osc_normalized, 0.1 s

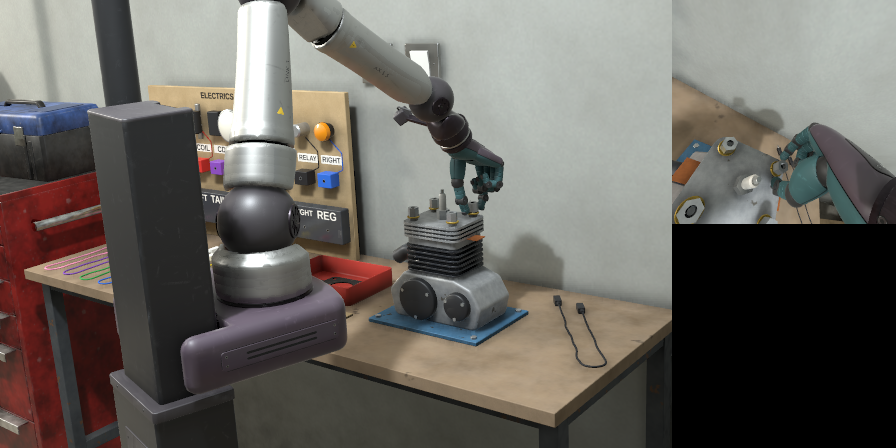R 557 123 1016, -2 0 -100, 99 13 -2, 15, tips 14 26 124, 15 68 125, 6 44 74, -10 40 66, -21 39 59. Base. Camera -523 -1169 1451, 50 82 -26, 84 -54 -7

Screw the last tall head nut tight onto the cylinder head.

[0.002, -0.002, -0.004, 0.006, 0.008, 0.190, 0.68, 0.000, 0.000, 0.000, 0.000, 0.000, 0.000, 0.000, 0.000, 0.000, 0.000, 0.000, 0.000, 0.000, 0.000, 0.000, 0.000, 0.000, 0.000]
